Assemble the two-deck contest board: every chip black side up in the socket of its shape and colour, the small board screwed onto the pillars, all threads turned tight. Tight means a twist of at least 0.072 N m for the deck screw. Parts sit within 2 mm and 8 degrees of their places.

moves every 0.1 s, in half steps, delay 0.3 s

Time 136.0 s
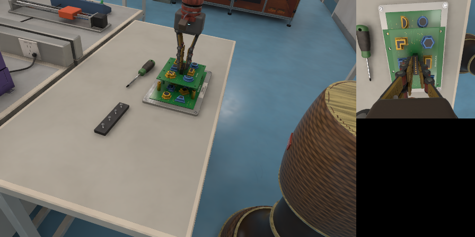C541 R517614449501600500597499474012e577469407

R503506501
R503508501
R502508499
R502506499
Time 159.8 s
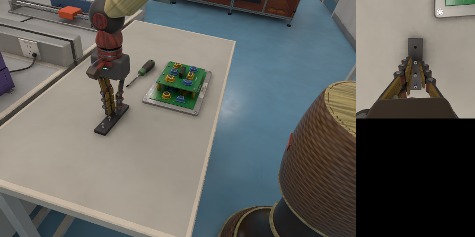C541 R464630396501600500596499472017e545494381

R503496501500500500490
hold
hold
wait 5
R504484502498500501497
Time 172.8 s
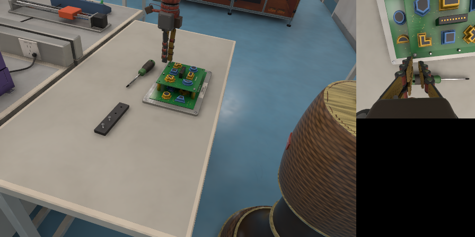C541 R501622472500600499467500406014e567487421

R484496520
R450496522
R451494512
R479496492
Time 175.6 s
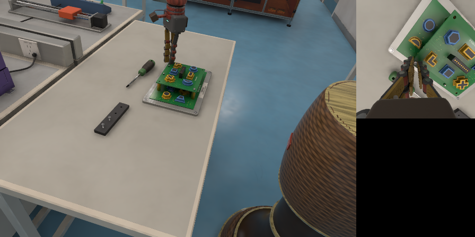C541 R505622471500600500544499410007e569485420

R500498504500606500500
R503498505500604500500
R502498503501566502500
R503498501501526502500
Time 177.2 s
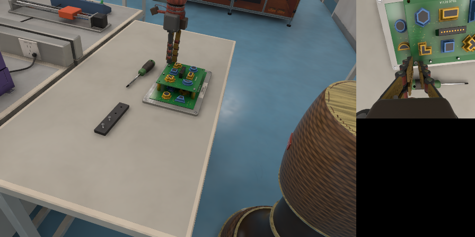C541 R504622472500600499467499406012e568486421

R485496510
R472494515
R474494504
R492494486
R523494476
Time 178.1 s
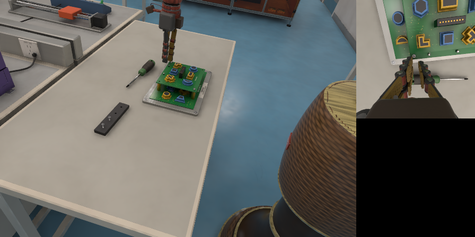C541 R501621472498600501467500405013e568484420

R448500523
R450502507
R476502489
R522496475
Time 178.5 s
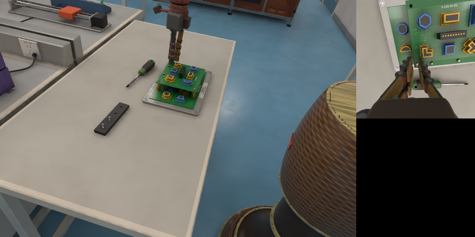C541 R503621473501600499467499405013e568487422

R548494475
R554496488
R552502496
R493500516
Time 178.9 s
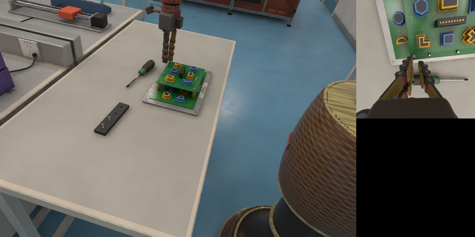C541 R501621472498600501468500405013e568485420

R448498523
R450502507
R482500486
R523492476
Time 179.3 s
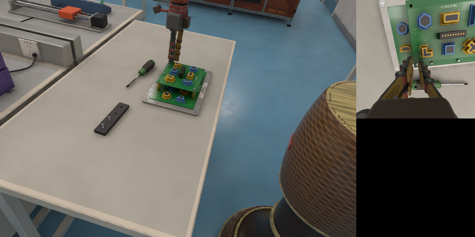C541 R503621474500600499467499405013e568487422

R547494473
R554498488
R548502498
R495500518
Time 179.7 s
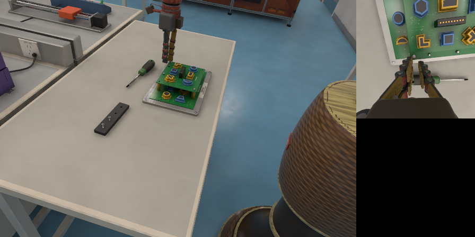C541 R500621472499600500467500405013e567487421

R448498523
R450502507
R478500488
R522498475
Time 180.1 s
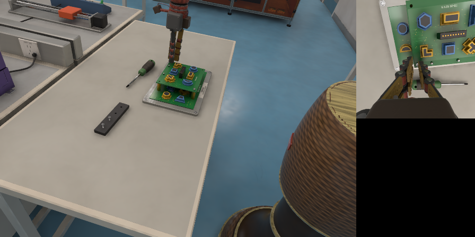C541 R503621473500600499467499405012e568487422

R548496475
R554498488
R544496498
R505496508
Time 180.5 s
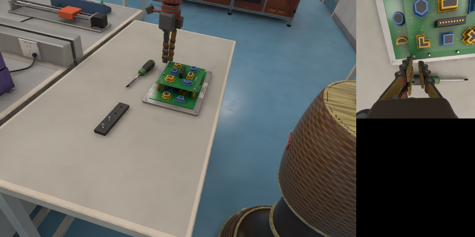C541 R502622472499600500468500405013e569485420

R478498507
R478498507
hold
R502496499
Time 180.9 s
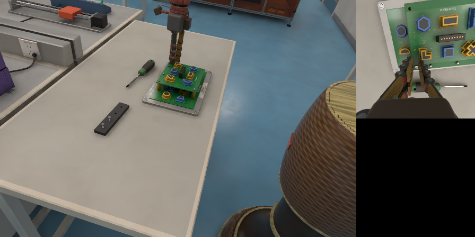C541 R506622472500600499467499406013e569485421

hold
R502496499501494502500
R500496496500456500500
R500496493500416500500
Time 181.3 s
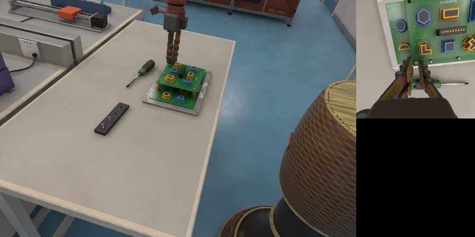C541 R505622472500600499467499406013e569486421

R501498490502396499500
R504498491501400502487
R503498493500436500500
hold
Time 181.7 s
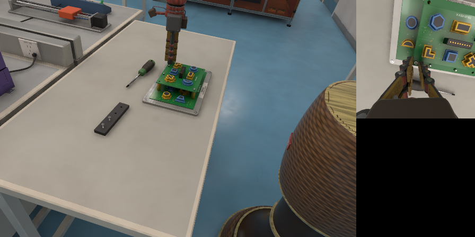C541 R504622471500600499507499400013e569485421

hold
R502498499
hold
hold
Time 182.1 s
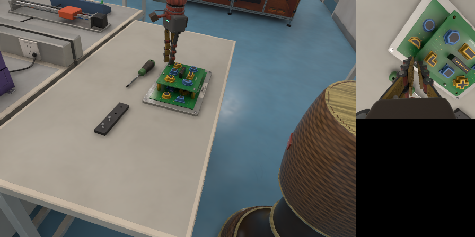C541 R504622471501600499544499410008e568485420

hold
R502498499500506500500
R501498502500544500500
R501498502500584500500
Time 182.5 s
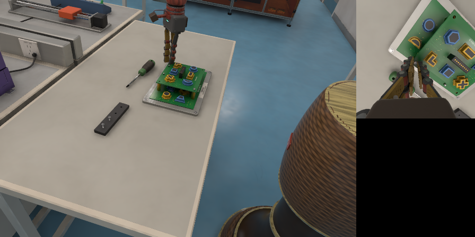C541 R504622471501600499543499410007e568485420

R500498504501604502500
R502498503501600502500
R502498503500564500500
R503498501500526500500
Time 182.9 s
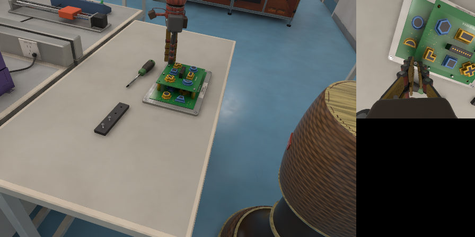C541 R504622471501600499495499400008e568486421

hold
hold
R502498499500498500510
R502498499500498500505
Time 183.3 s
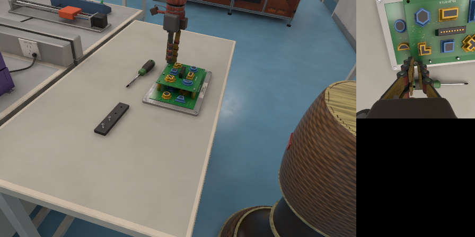C541 R504622472500600499467499406007e569486421

hold
hold
hold
hold
R502496499
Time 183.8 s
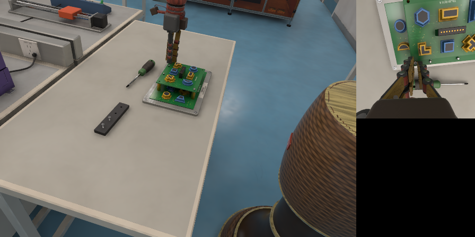C541 R504622472501600499467499406008e568486421

R502488499
R499478494500498500505
R486468466501488502500
R471468435501472502500
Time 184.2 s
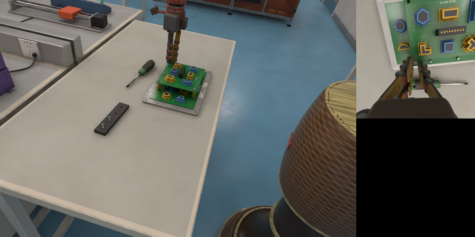C541 R504622472501600499467499405012e569485421

R463476419502448499500
R461484418502430499500
R462492420500422500500
R464492424498422501500
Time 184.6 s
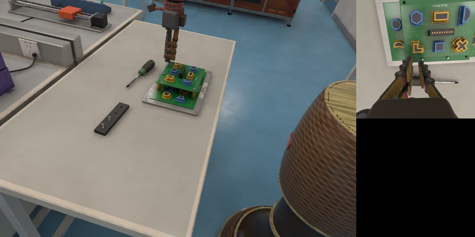C541 R500616463500600500481500402017e567481414

R467496424497422499500
R467498424499422498500
R465498425500422500500
R465498425498422501500
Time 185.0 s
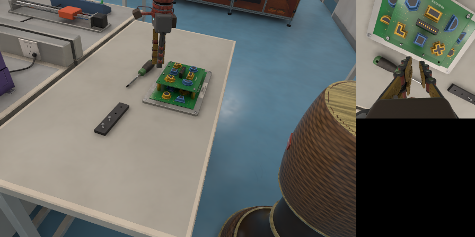C541 R492615447500600500537500407017e563479406

R465500425498422501500
R466502427498422501500
R466502427500420500500
R466502427500420500500
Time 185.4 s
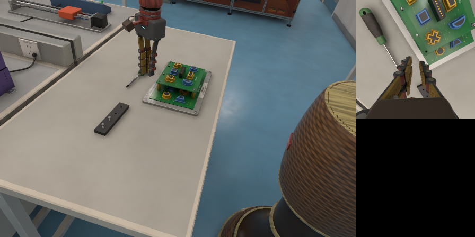C541 R484615431501600500582499442017e559480397

R465504425498422501500
R466506427498422501500
R467508429498422501500
R466510427498422501500
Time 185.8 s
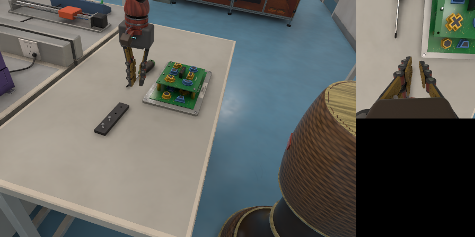C541 R476617415501600500600499497017e555482389

R463518422500426500500
R463526419500434500500
R472530437498456501500
R484528463498480501500
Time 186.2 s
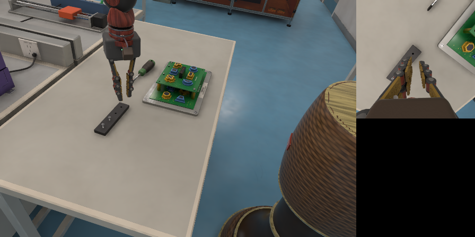C541 R468619399501600500586499551017e549486381

R496518486
hold
R503496501499500503500
hold
